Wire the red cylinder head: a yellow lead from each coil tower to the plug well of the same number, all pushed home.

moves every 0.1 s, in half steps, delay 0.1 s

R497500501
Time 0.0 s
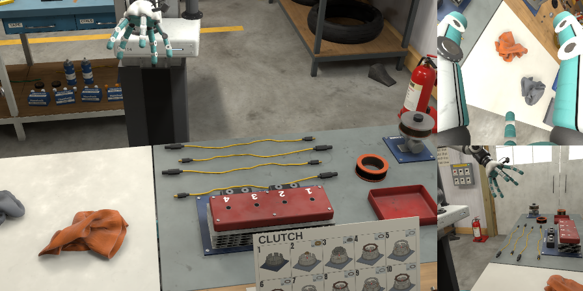C537 R440671589493573432400500509158t500410647i585472647m553573647r447573647l415472647e421595726

Rt500508503i496502502m498497502r503497502l504502502
Rt500537510i482508507m488484507r512485507l518508507
Rt500569507i461516510m475466510r526467510l539517510
Rt500592490i450520508m467456508r534458508l550522508
Rt500581476i454518503m470459502r532460502l545520503
Rt500549478m481474499r520474499l530513499
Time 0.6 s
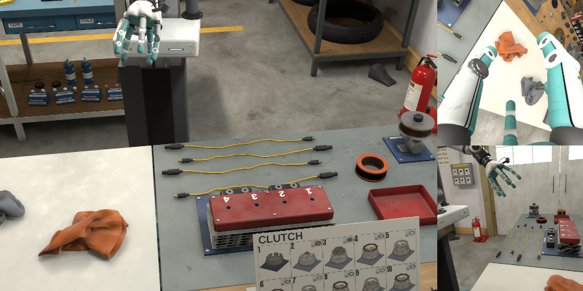C537 R440671588493573432400499509079t500473656i556485656m534547656r467548656l444486656e421595725

Ri491504499m495493499r505493500l511505499
Rt500506495i496501498m498498499r502498499l501500499
Rt500496503i490502491m497496492r503495492l510501491
Rt500491506i492499474m494491474r503492473l508497474
Rt500481512i499496458m499497459r499496458l503495458
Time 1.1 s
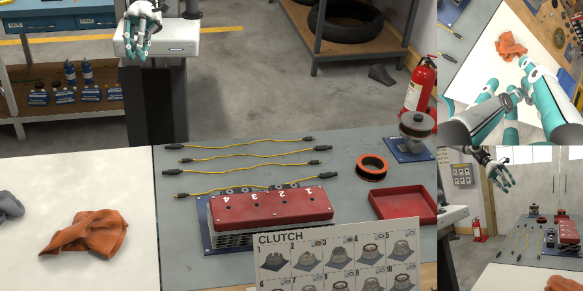C537 R440671588493573432400499509034t500521634i526496654m515522654r487523655l473497655e421595725

Rt500483510i504495464m503504463r495503463l497494463
Rt500487508i508496476m503507474l492495476
Rt500492504i504499490m501504488r498505492l494497491
Ri504499496m502503496r498503497l496499496
Rm500500499r500500498l500500499
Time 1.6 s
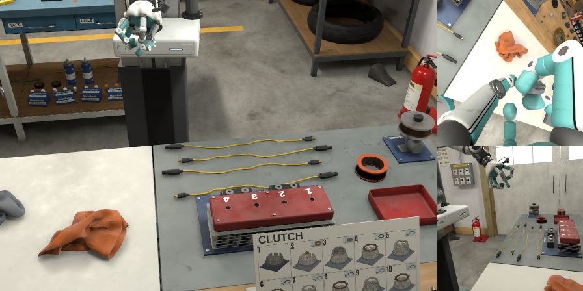C537 R440671588493573432400499509020t500503645i523493610m515520610r485520612l477492610e421595725

Rt500489502m494492503r506492503l509503503
Rt500481505m494492503r506492503l509503503
Rt500480505m494492502r506492503l509503503
Rt500480503m494492502r506492502l509503502
Rt500480502m494492501r506492501l509503501
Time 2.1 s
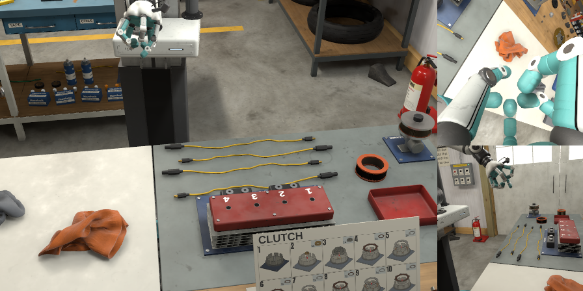C537 R440671588493573432400499509017t500485650i526492608m510514612r490514614l483494612e421595725

Rt500480500m494492501r506492501l510503501
Rt500490499m496495503r506492501l507502502
Rt500499497m497498505r506492500l504502504
Rt500506496m498500506r507491497l502502505
Rt500507495m498502506r507490494l500503506
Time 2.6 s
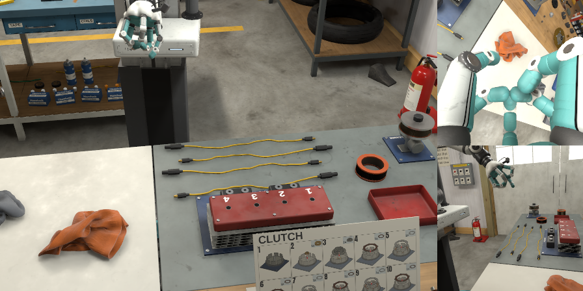C537 R440672588493573432400499509019t500464650i526492608m506505617r495507620l493495618e421595725

Rm498503507r507490491l499503506
Rm498503507r507490489l498503507
Rm499504507r508489488l497502507
Rt500499501m499505507r508489486l496502507
R496498502m500505508l495502508
R495496504m500506507r508489484l495502508
Rm500506508l494502508
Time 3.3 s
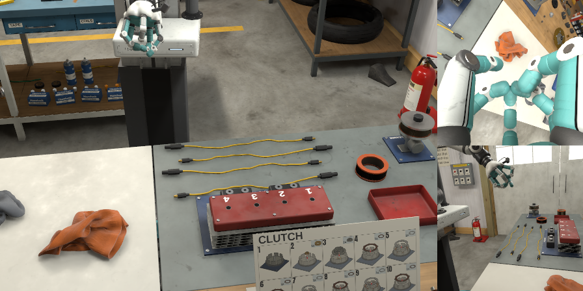C537 R440671589493573432400499509014t500470646i526492608m507504626r496506627l494494626e421595726

Rr508488484l494501508
Rm501506508r508488484l493501508
Rm501507508r508488484l493500508
Rt500499500r509488484l492500508 B500501500
Rm502508508r509488484l492500508 B501506502
Rm502508508r509488484l492500508 B501516505
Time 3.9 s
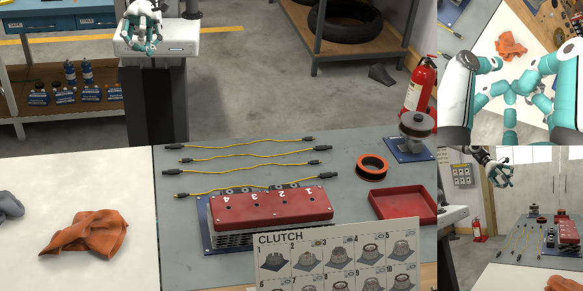C537 R439671589493573432400499509015t500470646i526492608m507505630r495507630l493495630e421595726

Rm502508508r509487484l492500508 B502528508
R507500500m503508508r509487484l492500508 B503538510
R507500500m503508508r509487484 B504546512
Rm503508508r509487484l491499508 B504552514
Rm503508508r509487484l491499508 B504557516
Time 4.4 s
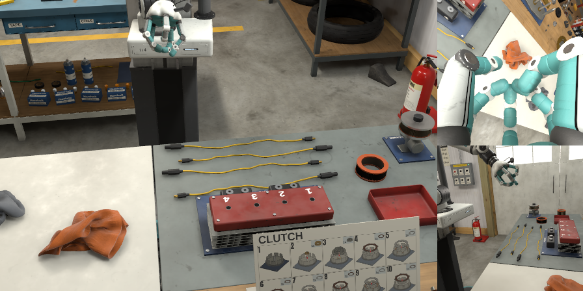C537 R460671588496573432400500506016t500469646i526492608m507506633r495507633l492495633e437595725

Rm503508507r509487484 B504560517
Rm504506506r509487484 B505561517
Rm504506506 B505560517
Rr508487484 B504557516
Rr508487484 B503552514
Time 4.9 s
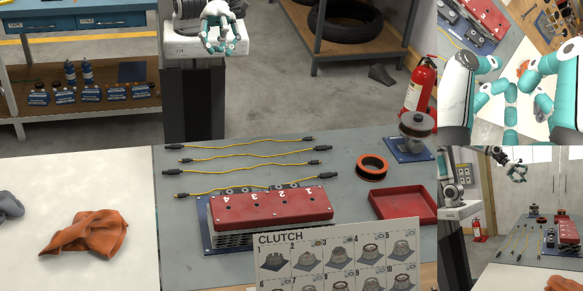C537 R502671589500573432400499500023t500469646i526492608m513517644r498505632l495493632e470595724

Rr508487484 B503545512
B503536510
Rr508487484 B502527508
B502516505
hold
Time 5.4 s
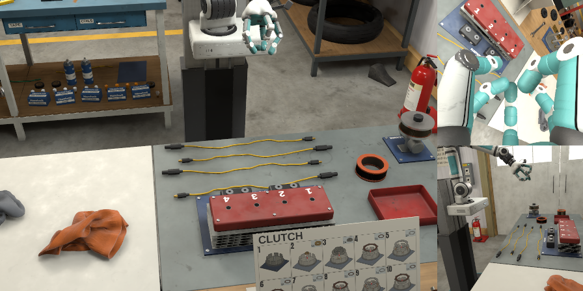C537 R531671591503573432400499495023t500469646i526492608m514519646r498504632l495493632e494595725

Rr508487483
hold
hold
hold
hold
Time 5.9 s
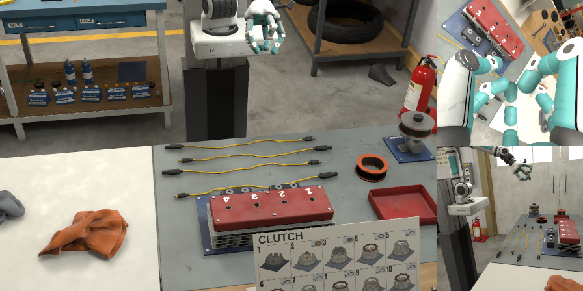C537 R532671591503573432400500495023t500469646i526492608m514519646r499504632l495492631e495595724

hold
hold
Rr505491498l505508501
Rr508487483l488502509
Rr508486483l486502510
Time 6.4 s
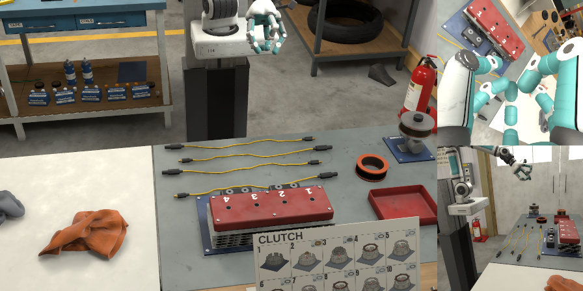C537 R532671591503573432400499495023t500469646i526492608m514519646r500504633l497493633e495595724

Rr508485483l483501511
Rr508486483l485502510
Rl485502510
Rr509486483l485502510
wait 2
R502500501502496497500
R508504498506490494500
R518526495511482491500
R527554492515476488500
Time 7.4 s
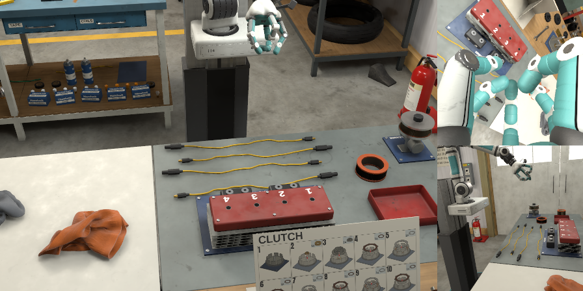C537 R534672591507574434400501491022t500469646i526492608m514519646r500502634l495492634e495595724

R535576487516474487500
R542592484516472487500
R546602485515470488500
R547606488514472490500
R545608489512472489500
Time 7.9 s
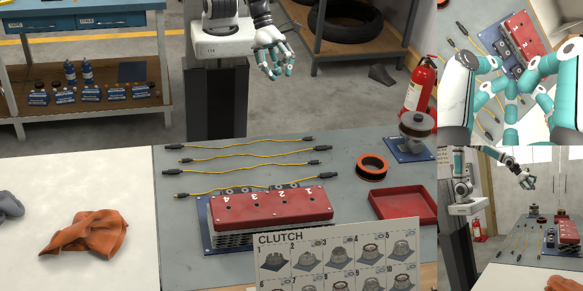C537 R545694588530581450406515469022t500469646i526492608m514519646r500502634l495492634e501595706

R545608489511472488500
R547608488509474489500
R547608490508474488500
R547608490507474486500
R545608489508474484500
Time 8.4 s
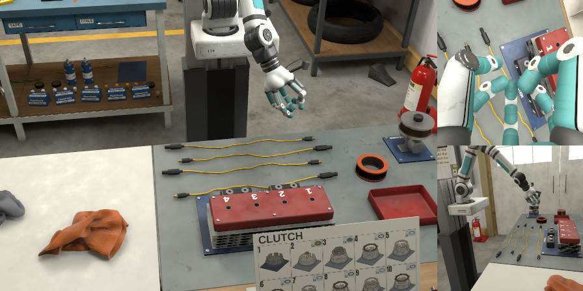C537 R559724585547582468418527449022t500469646i526492608m514519646r500502634l495492634e509603677

R544608491509474482500
R546608492510474481500
R546608492510474481500
R543606493513474480500
R542600494515474481500
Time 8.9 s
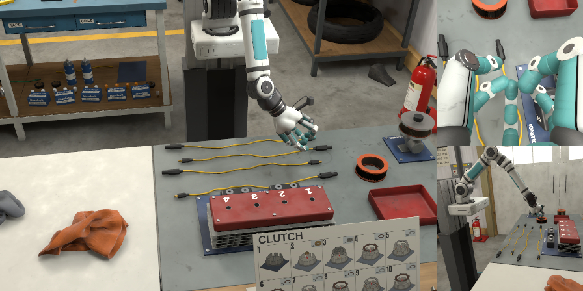C537 R572754582565575489438544435022t500469646i526492608m514519646r500502634l495492634e516625648

R539592495515474481500
R533574498514478483500
R523556501512482489500
R512528503506490494500
R502508504
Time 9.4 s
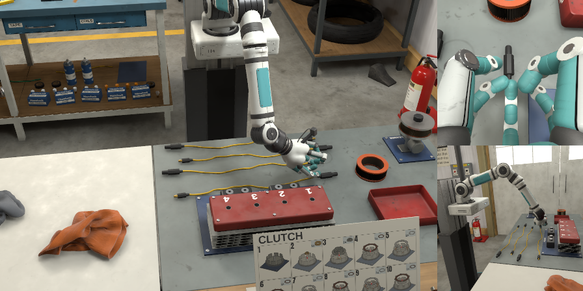C537 R583777581575564515461561432022t500469646i526492608m514519646r500502634l495492634e520655632

hold
R497496501500500500500
hold
hold
Rr505490496l499507504
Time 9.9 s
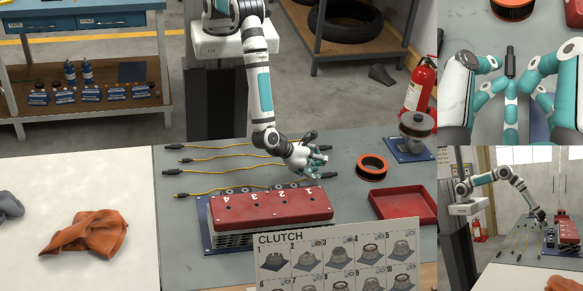C537 R583778582575564516462562431022t500469646i526492608m514519646r500502634l495492634e520657631

Rr508486483l485502510
Rr508486482l486501509
Rr508488481l487497507
Rr506492483
Rr504495486
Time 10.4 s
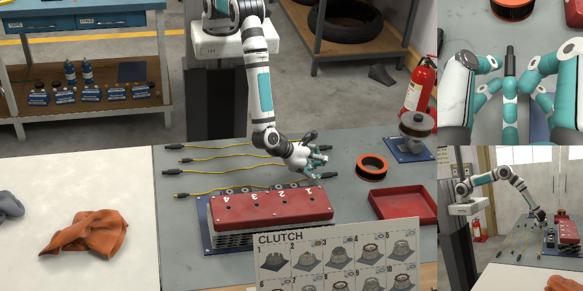C537 R583778582575564516462562431031t500469646i526492608m514519646r509487616l481494645e520657631

Rr502498489
Rr500500491
Rr499500492
Rr499501492
hold
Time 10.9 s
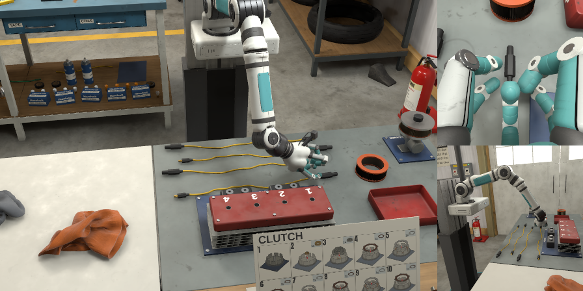C537 R583778582575564516462562431035t500469646i526492608m514519646r513482598l477493646e520657631

hold
hold
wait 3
R508510506501502498500
R516524508
R523530508499502497500
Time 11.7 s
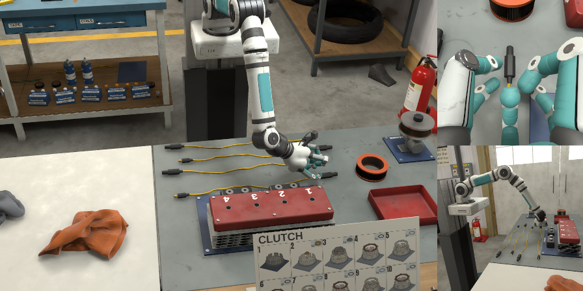C537 R584779582576563516462563432034t500469646i526492608m514519646r512483593l477493646e521658631

R523528508
R517520507
R511514505
R505506503
hold
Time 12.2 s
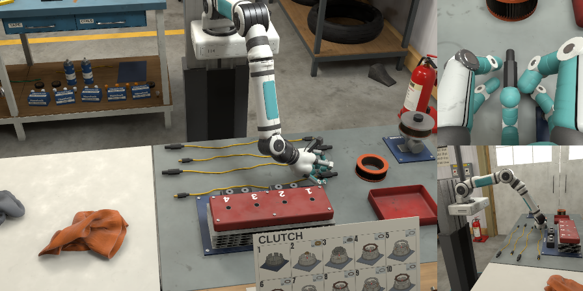C537 R590786583577562515462563432034t500469646i526492608m514519646r512483593l478493646e524664630

Rm500502501l497501501
Rm500503502l496501502
Rm500505502l495501502
R499496502m500506502l494502503
R499494502m500507502l493502503
hold
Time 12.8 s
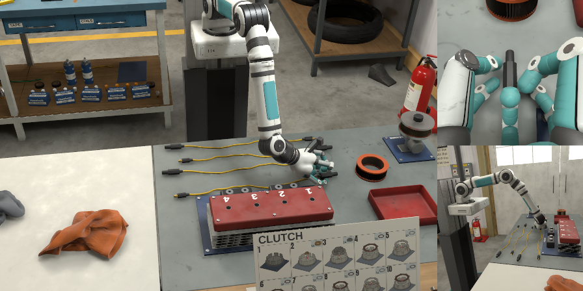C537 R590786583577562515462563432034t500469646i526492608m514520647r512483593l477493647e524664631

hold
hold
Rm495490500l511502500
hold
Rm496491500l510502500
hold
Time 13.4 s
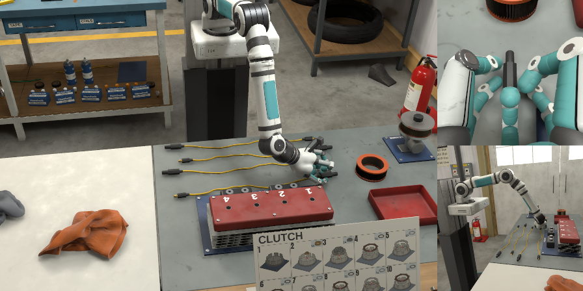C537 R590786583577562515462563432032t500469646i526492608m512517648r512483593l481494649e524664631

Rm497496499l505501499
Rm496495499l506502499
Rm496494499l507502499
hold
Rl507503498
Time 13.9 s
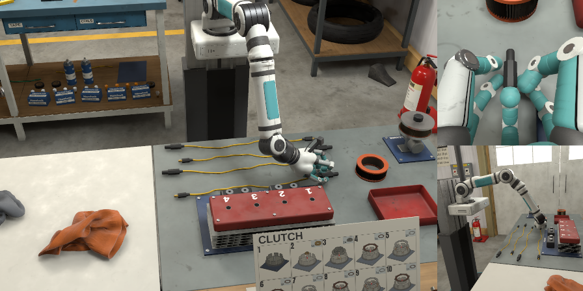C537 R590786583577562515462563432030t500469646i526492608m512513650r512483593l484493651e524664631

hold
hold
R497478501497500501500
R494456501492500502500
R490430501481500504500
R485412497470500506500
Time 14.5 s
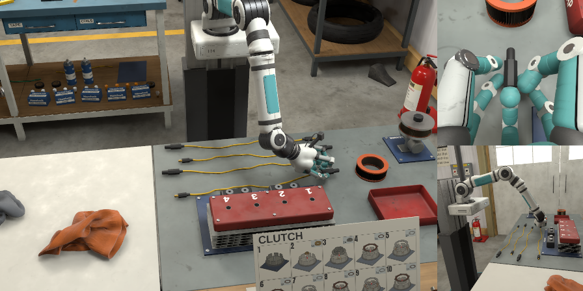C537 R589780583576564512461559429030t500469646i526492608m512513651r512483593l485493651e524659632

R478398493462500511500
R475392491460500514500
R471392486459498518500
R468396483460496524500
R467402478461496527500
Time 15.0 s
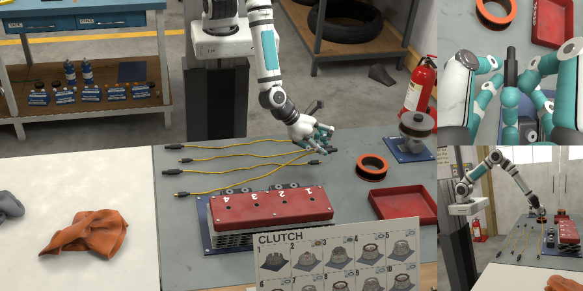C537 R583753579567573487457524413030t500469646i526492608m512513651r512483593l485493651e521630646

R466408475462494528500
R466416472466492530500
R464424467469492532500
R464436464472492534500
R463448461474490536500
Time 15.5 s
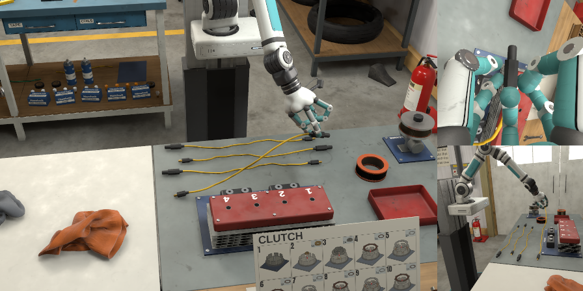C537 R573730571546581465462483409030t500469646i526492608m512513651r512483593l485492651e517612663

R466462461475490534500
R469472460479490532500
R469482460482490531500
R469492460483490532500
R470500458486490532500
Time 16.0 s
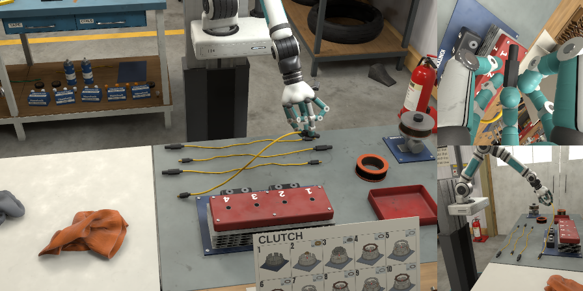C537 R564722559525584452481456413030t500469646i526492608m512513651r512483593l486492651e517610667

R469506456486492532500
R468518450486492536500
R469526446486490539500
R469540438488490543500
R469550434492490545500
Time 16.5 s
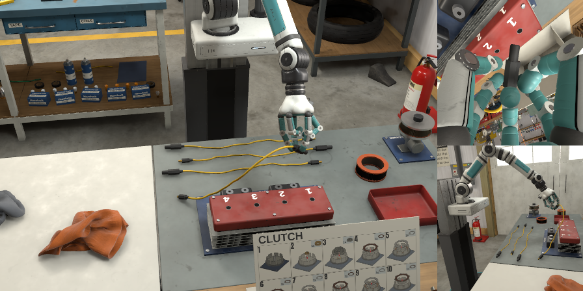C537 R556727544503582443506443418030t500469646i526492608m512513651r512483593l486492651e521616659

R473554436496492543500
R475552443498494539500
R480542458499494531500
R484530470500496522500
R488514485501498513500
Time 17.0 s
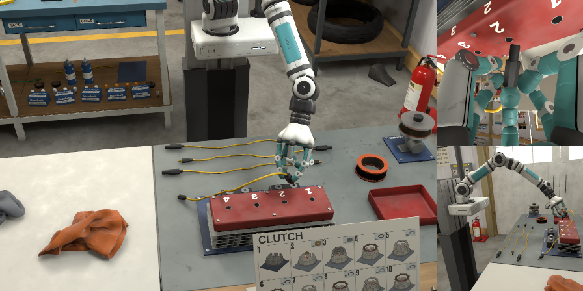C537 R550741529479578441530447421030t500469646i526492608m512513651r512483593l486492651e528634645

hold
R498498503
hold
R497500501497500501500
R495504497490500508500
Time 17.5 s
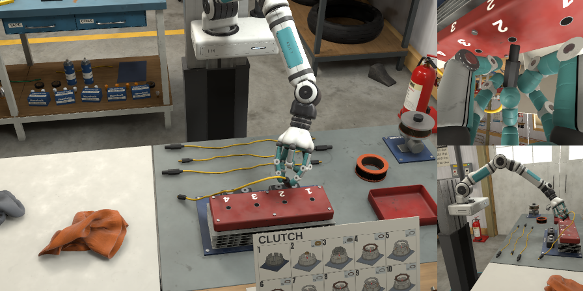C537 R549742527477577441532449421030t500469646i526492608m512513651r512483593l486492651e529638643

R494508494482500517500
R498510496477500521500
R503510499474500521500
R502512504474500521500
R504512505476500518500
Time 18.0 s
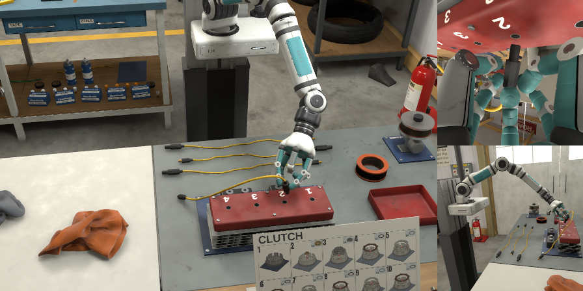C537 R549745526465560428541441431030t500469646i526492608m512513651r512483593l486492651e534642643

R504512505480500516500
R501510506485500512500
R501506506491500506500
hold
hold
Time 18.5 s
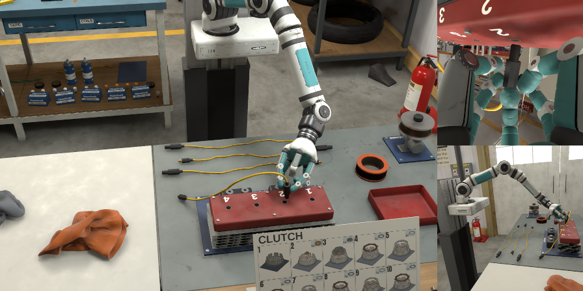C537 R550747526460546421548437439030t500469646i526492608m512513651r512483593l486492651e538649642

hold
R496498499492500504500
R496498499486500510500
R498500503486500510500
R498498506488500507500
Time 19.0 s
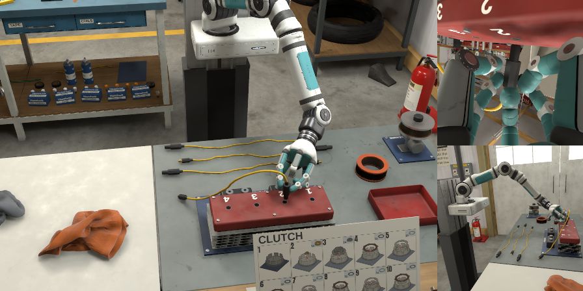C537 R549747526458539418551435443030t500469646i526492608m512513651r512483593l486492651e539651641

R498498503492500504500
hold
hold
hold
hold
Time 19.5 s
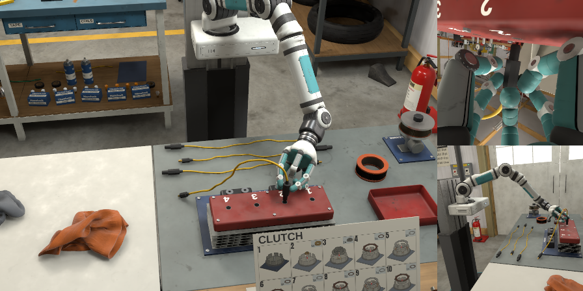C537 R549747526457534416553434446030t500469646i526492608m512513651r512483593l486492651e540653641

hold
hold
hold
hold
hold
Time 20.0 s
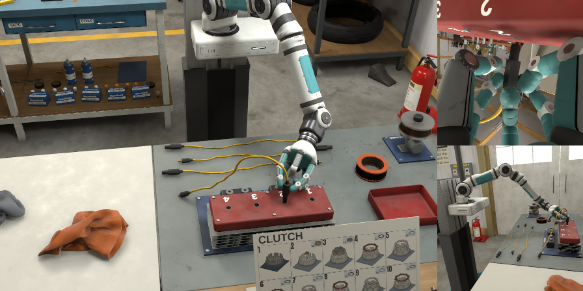C537 R549747526457534416553434446030t500469646i526492608m512513651r512483593l486492651e541653641

hold
hold
hold
hold
hold
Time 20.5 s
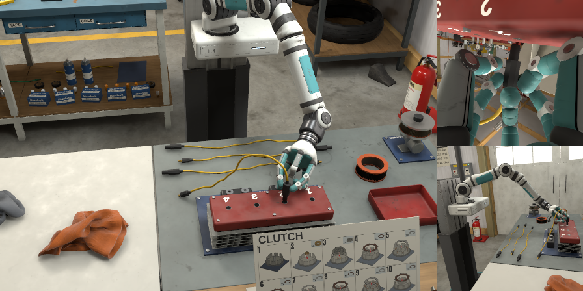C537 R549747526457534416553434446030t500469646i526492608m512513651r512483593l486492651e541653641

R498502503
R499508504
R499508502
R497508498
R496512499
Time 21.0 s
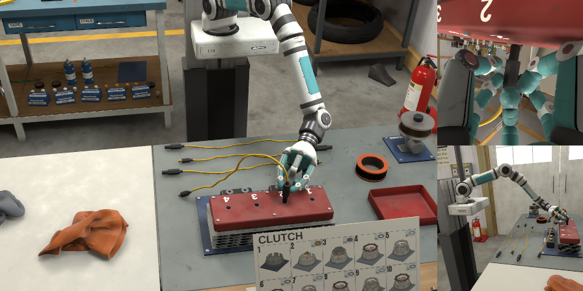C537 R550748526457534416552434446030t500469646i525492608m512513651r512483593l486492651e541654641

R497514501
Rm496496498l504504498
R497512501
hold
hold
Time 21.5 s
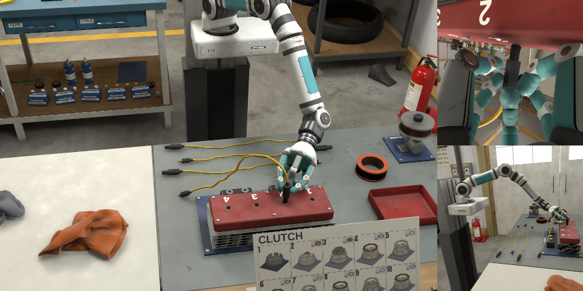C537 R550749526458536417552434445031t500469646i523493607m512514651r512483593l486492651e540654641

R496502502
R496496502
R500490507
R501488513
R501488513
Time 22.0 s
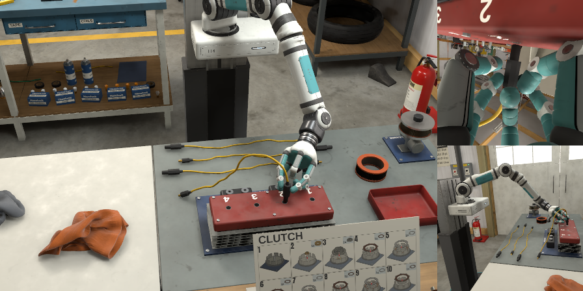C537 R550748527458535417552434446031t500469646i525492608m512514651r512483593l486492651e541653641

hold
hold
hold
hold
hold
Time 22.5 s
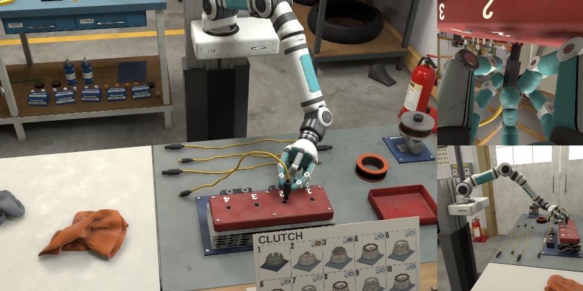C537 R550747528457534416553434446031t500469646i526492608m511514651r512483593l486492651e541652642

hold
hold
R495502497508500498500
R493506493515500496500
R493506493512500496500
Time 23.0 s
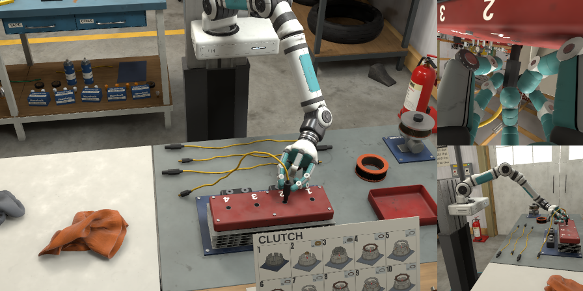C537 R550748527457538418552436443031t500469646i526492608m511514651r512483593l486492651e541652641

R495506497
R497506501
R498506503
R498506503
hold
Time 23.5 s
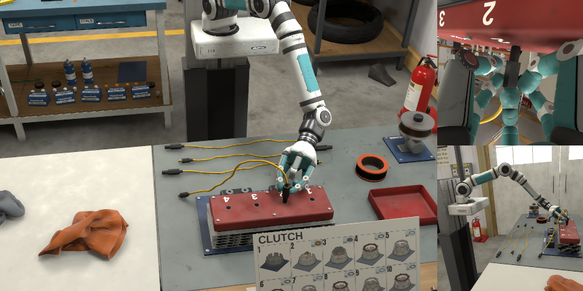C537 R549750526458542419551437441031t500469646i525492608m511515651r512483593l485492651e540652641

hold
Rm498494498
Rl506502498
hold
R498498503
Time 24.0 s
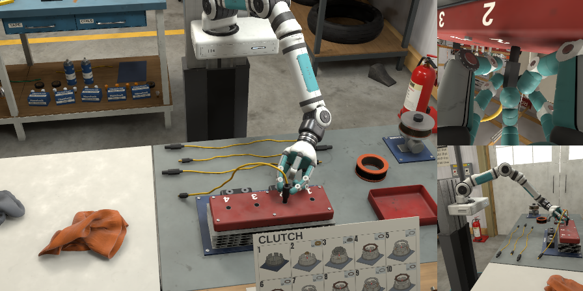C537 R549750526458542419551437441031t500469646i525492608m510515651r512483593l485493651e540652641

R498492503
R497486505
R497484505
R498486503m496496498l503505498
hold
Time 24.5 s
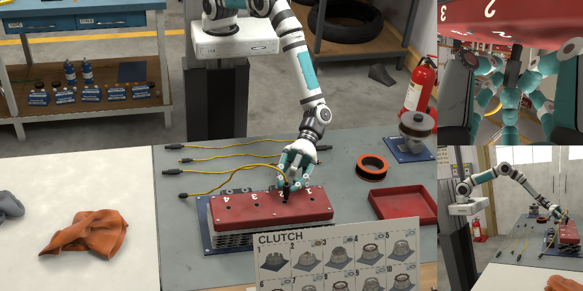C537 R549748527458542419551438441031t500469646i526492608m512514651r512483593l487491651e540651641

hold
Rm496495498
hold
hold
hold
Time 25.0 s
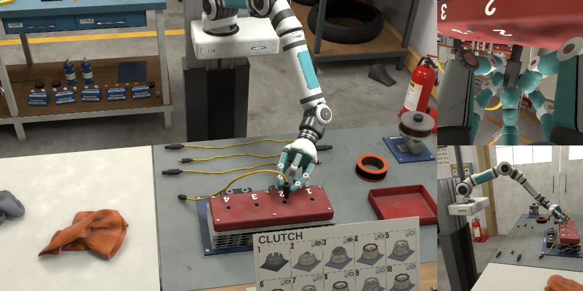C537 R549747527458541419551438441031t500469646i526492608m511514652r512483593l486491651e540650642

hold
R498498503494500506500
R498500503488500511500
R501502503486500510500
R501498503490500508500
